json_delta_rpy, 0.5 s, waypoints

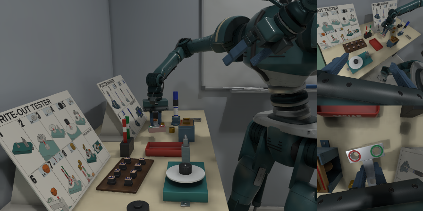R 324 -410 64, 0 -1 -100, 95 -30 1, 21. L 321 132 370, 24 -76 -61, -97 -25 -6, 110. Base. Camera 804 661 402, -41 -89 -20, -90 43 -3

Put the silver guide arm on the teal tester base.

{"right": {"position": {"x": 47.1, "y": 112.6, "z": 151.3}, "rotation": {"roll": 0.4, "pitch": -0.1, "yaw": -5.3}, "grip": 0.00}, "left": {"position": {"x": 0.1, "y": 0.2, "z": -0.1}}, "base": {"forward": 0.1, "left": -0.1, "turn_left": 0.0}}
